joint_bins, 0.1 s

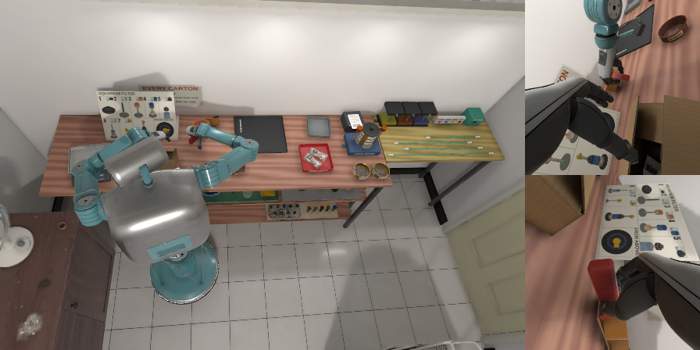R joints 47 58 -63 103 41 -45 3, 510 -299 103, 23 -28 -93, 75 66 -1, 19, tips 14 30 124, 21 62 126, 4 66 126. L joints 65 9 -70 98 48 -73 14, 435 -90 211, 10 5 -99, -45 89 0, 91, tips 15 6 125, 21 -100 126, 4 -100 125. Torso joints 427. Base. Camera -650 -74 1734, 42 -26 -87, -38 -92 10

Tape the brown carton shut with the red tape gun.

130 129 129 131 124 123 129 11 128 128 128 128 128 128 128 128 128 128 128 128 128 128 128 128 242 128 128 128 128 128 128 128 128 128 128 128 128 128
